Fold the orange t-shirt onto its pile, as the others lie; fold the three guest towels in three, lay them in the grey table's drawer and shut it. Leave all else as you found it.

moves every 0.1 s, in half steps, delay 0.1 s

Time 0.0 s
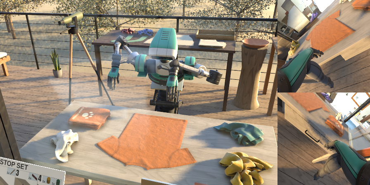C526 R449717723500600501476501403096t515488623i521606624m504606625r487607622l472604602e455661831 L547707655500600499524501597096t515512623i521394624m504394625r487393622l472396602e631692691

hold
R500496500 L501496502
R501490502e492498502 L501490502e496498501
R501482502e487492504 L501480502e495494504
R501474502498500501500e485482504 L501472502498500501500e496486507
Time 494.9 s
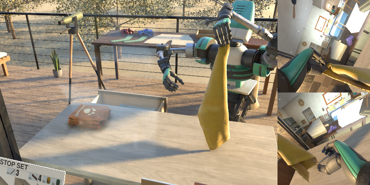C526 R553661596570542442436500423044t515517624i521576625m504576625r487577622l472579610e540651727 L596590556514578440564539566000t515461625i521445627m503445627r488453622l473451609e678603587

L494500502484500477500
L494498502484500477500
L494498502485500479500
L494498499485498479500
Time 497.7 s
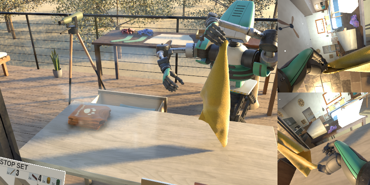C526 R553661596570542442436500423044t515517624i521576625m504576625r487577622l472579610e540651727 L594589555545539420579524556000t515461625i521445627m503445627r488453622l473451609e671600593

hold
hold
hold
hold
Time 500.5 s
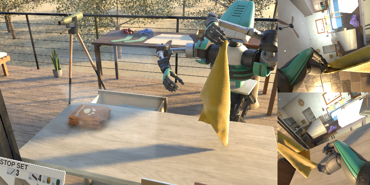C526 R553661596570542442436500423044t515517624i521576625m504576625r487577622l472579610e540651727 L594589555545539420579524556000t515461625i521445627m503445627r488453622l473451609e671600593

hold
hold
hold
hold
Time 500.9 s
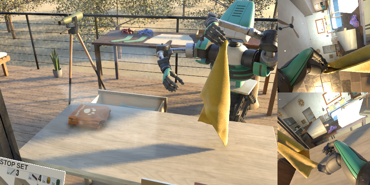C526 R553661596570542442436500423044t515517624i521576625m504576625r487577622l472579610e540651727 L594589555545539420579524556000t515461625i521445627m503445627r488453622l473451609e671600593

hold
hold
hold
R501502502 L500498500501502502500
R501506502500502500500 L498498501501504502500e506496501
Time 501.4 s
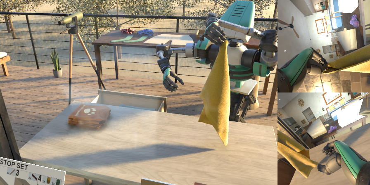C526 R553661596570542442436500423044t515517624i521576625m504576625r487577622l472579610e540651727 L594589555544540420579524556000t515461625i521445627m503445627r488453622l473451609e671600593

R501510502500504500500 L497498500504506502500e508496501
R504512502500506500500 L496496501504508502500
R505514503500508500500 L494496499505512503500
R505518503500508500500 L494496499505514503500
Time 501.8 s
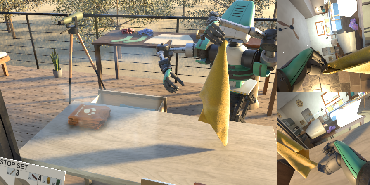C526 R554664597568542440433500426044t515517624i521576625m504576625r487577622l472579610e541651729 L593588555538543418582524551000t515461625i521445627m503445627r488453622l473451609e673599592

R507522502498510501500 L493496498508516504500
R508524504498510501500e502492509 L492496499508518504500
R511524504499510498500 L489496499509520505500
R511528504499512498500 L490496498511522504500
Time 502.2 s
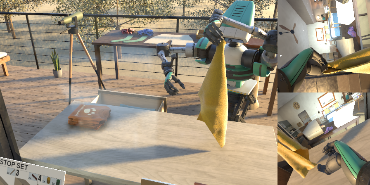C526 R555669597563542434428500431044t515517624i521576625m504576625r487577622l472579610e541650730 L590588554526549417588524542000t515461625i521445627m503445627r488453622l473451609e675601590

R513532503500514500500 L489494496512522505500
R513528500500512500500 L489494496511522507500
R513528500499512498500 L489496496509522505500
R511528501499514498500 L490496498509522505500
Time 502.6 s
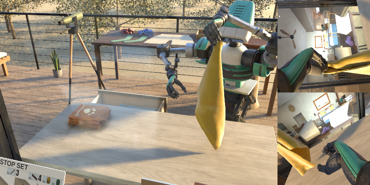C526 R558676597557541429422500438044t515517624i521576625m504576625r487577622l472579610e541654731 L587587554511556418593524529000t515460625i521445627m503445627r488453622l473451609e678603587

R513528503497514500500 L489496499511522507500
R514528501497514500500 L487494497509522505500
R516528500499514498500 L489494496511522504500
R517526499499514498500 L489496496511522504500
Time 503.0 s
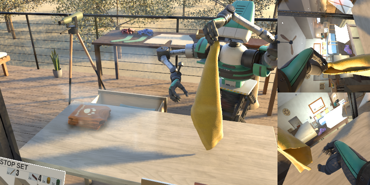C526 R560682597549540423416500446044t515517624i521576625m504576625r487577622l472579610e542660731 L584587553496562422595526515000t515460625i521445627m503445627r488453622l473451609e680606584

R514524499497512500500 L491496495509522505500e511506491
R514522499497512500500 L492496496509520505500e509506492
R514520499500510500500 L493496498509516505500
R514518499500510500500 L490496498507514505500
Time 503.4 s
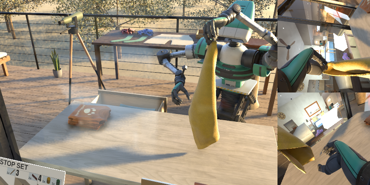C526 R563686597543539418412500453044t515517624i521576625m504576625r487577622l472579610e543665729 L582586553484567427596528504000t515460625i521445627m503445627r488453622l473451609e681607583

R512516498499508498500 L492496496505514503500
R510514500499508498500 L493498498505512503500
R510512500498506501500 L496498498505510503500
R510508500498506501500 L497498500504508502500
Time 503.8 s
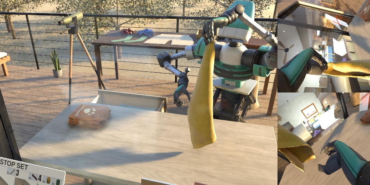C526 R565690596538538416409500459044t515517624i521576625m504576625r487577622l472579610e543669727 L579586552475569432595531497000t515460625i521445627m503445627r488453622l473451609e681609581

R507506499 L497496500503506500500
R504504499499502498500 L498498501501506502500
R503504500
hold
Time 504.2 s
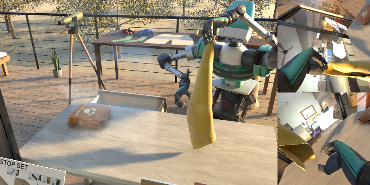C526 R566691596536537414408499461044t515517624i521576625m504576625r487577622l472579610e544671726 L579586552471570435595532493000t515460625i521445627m503445627r488453622l473451609e681610581

L500498500
hold
hold
hold
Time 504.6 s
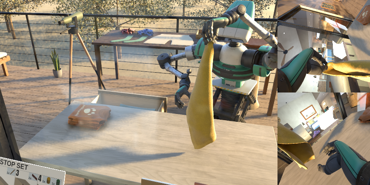C526 R566691596536537414408500461044t515517624i521576625m504576625r487577622l472579610e544671726 L579586552471570435595532493000t515460625i521445627m503445627r488453622l473451609e681610581

hold
hold
hold
hold
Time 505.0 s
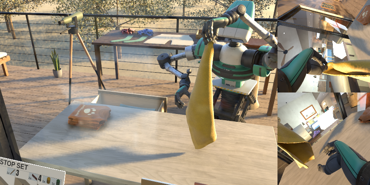C526 R566691596536537414408499461044t515517624i521576625m504576625r487577622l472579610e544671726 L579586552471570435595532493000t515460625i521445627m503445627r488453622l473451609e681610581

hold
hold
hold
hold
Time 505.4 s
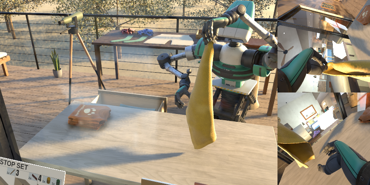C526 R566691596536537414408499461044t515517624i521576625m504576625r487577622l472579610e544671726 L579586552471570435595532493000t515460625i521445627m503445627r488453622l473451609e681610581

hold
hold
hold
hold
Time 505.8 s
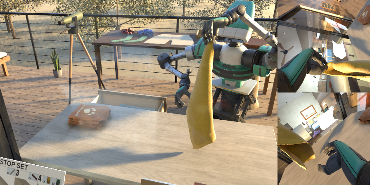C526 R566691596536537414408499461044t515517624i521576625m504576625r487577622l472579610e544671726 L579586552471570435595532493000t515460625i521445627m503445627r488453622l473451609e681610581

hold
hold
hold
hold
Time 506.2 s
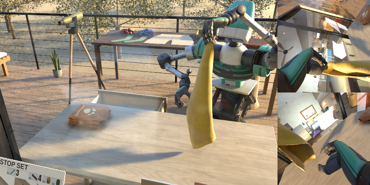C526 R566691596536537414408499461044t515517624i521576625m504576625r487577622l472579610e544671726 L579586552471570435595532493000t515460625i521445627m503445627r488453622l473451609e681610581

R504500499500502500500
R511500494
R517500489500502500500e499504480
R520502486500504500500
R524502483
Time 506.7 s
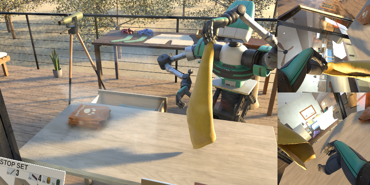C526 R568691594534537414407499463044t515517624i521576625m504576625r487577622l472579610e544673722 L579586552471570435595532493000t515460625i521445627m503445627r488453622l473451609e681610581

R529506479499504498500
R533504473499506498500
R534506469499506498500
R535506467497506500500e511528447
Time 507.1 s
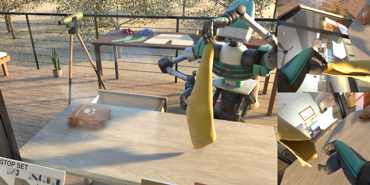C526 R574692590532536413406500465044t515517624i521576625m504576625r487577622l472579610e545677716 L579586552471570435595532493000t515460625i521445627m503445627r488453622l473451609e681610581

R533506465497506500500
R529506463497508500500
R529506463499506498500
R526508463500506500500
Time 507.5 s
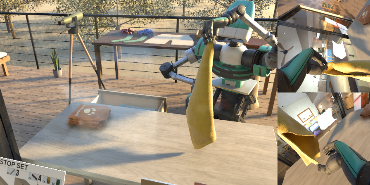C526 R580694582528535411405500470044t515517624i521576625m504576625r487577622l472579610e548683705 L579586552471570435595532493000t515460625i521445627m503445627r488453622l473451609e681610581

R524508463e519514451
R521508462500502500500e517508455
R516504463500502500500e517508458
R513506466e516508463
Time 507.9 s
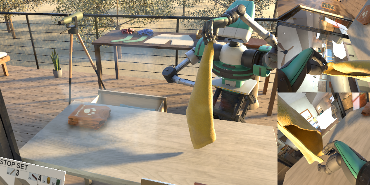C526 R586696573525535410404500473044t515517624i521576625m504576625r487577622l472579610e553687693 L579586552471570435595532493000t515460625i521445627m503445627r488453622l473451609e681610581

R512506467500502500500e516506466
R510504471
R508504475500502500500
R506504479
